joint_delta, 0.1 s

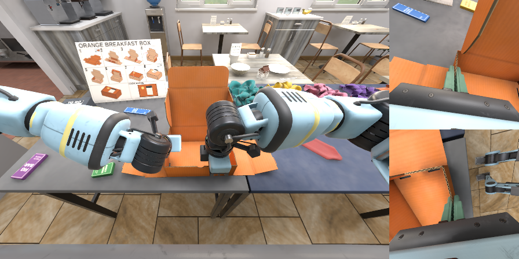R joints 120 25 -93 119 -92 88 2, 398 -60 59, 0 0 -100, -100 -3 0, 2. L joints 131 27 -117 126 36 -80 114, 521 99 62, 74 1 -68, 1 -100 0, 3. Torso joints 357. Base. Head 0 48. Camera 210 0 456, 67 0 -74, 0 -100 0

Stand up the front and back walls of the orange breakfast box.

R501499501498498499497498 L489495496511493491509502 B500500500 E501500
